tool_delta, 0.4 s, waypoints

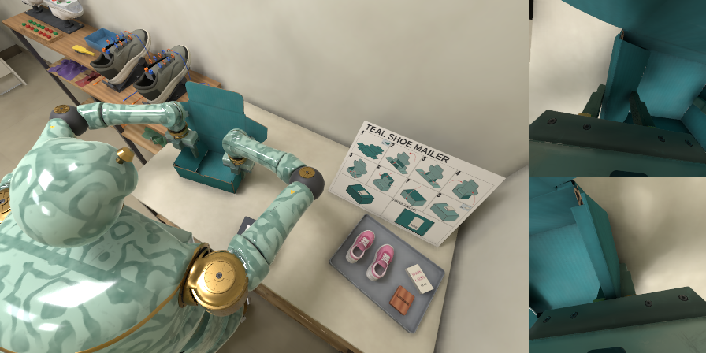R -87 819 504, 1 100 1, 95 0 -32, 9. L -292 776 580, 5 100 -2, 95 -6 -32, 43. Base. Camera 840, 1 85 52, 100 -1 0

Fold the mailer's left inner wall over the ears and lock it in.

R499497506501499499498 L500479537506500500482 B500500499
